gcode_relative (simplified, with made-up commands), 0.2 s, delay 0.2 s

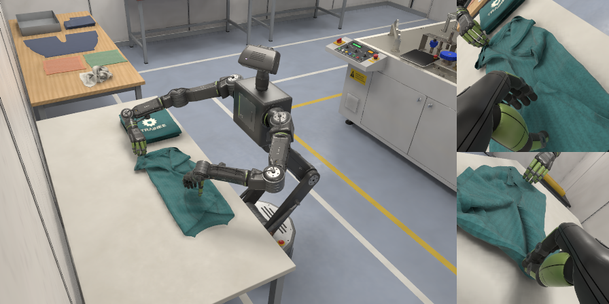R 567 -262 28, 1 35 -94, -6 94 35, 0, tips 15 46 123, 22 50 126, 7 52 127, -13 47 121, -28 49 109. L 446 163 56, 0 0 -100, 0 100 0, 50, tips 14 -14 124, 21 -79 125, 4 -79 126, -13 -80 121, -27 -82 109. Base. Camera 991 1458 1274, -39 -71 -58, -88 47 2

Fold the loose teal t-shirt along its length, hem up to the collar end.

T2 G91 G1 X-0.1 Y-0.1 Z-2.5 A0.0 B0.0 C0.0 S49.5
